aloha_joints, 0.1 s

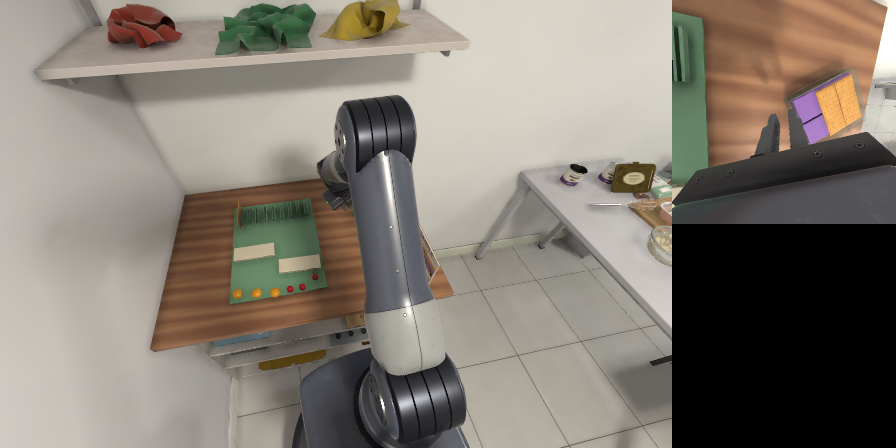R joints 2 51 79 -26 38 -2, 618 -75 79, 24 -28 -93, 29 -90 34, 15. Torso joints 510. Base. Head -16 50. Camera 16 133 741, 62 -17 -77, -27 -96 0
[0.027, 0.894, 1.374, -0.453, 0.660, -0.033, 0.14, 0.510, 0.000, 0.000, 0.000, -0.271, 0.871]

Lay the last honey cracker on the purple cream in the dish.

[-0.067, 0.925, 1.292, -0.369, 0.741, 0.059, 0.14, 0.510, 0.000, 0.000, 0.000, -0.270, 0.871]
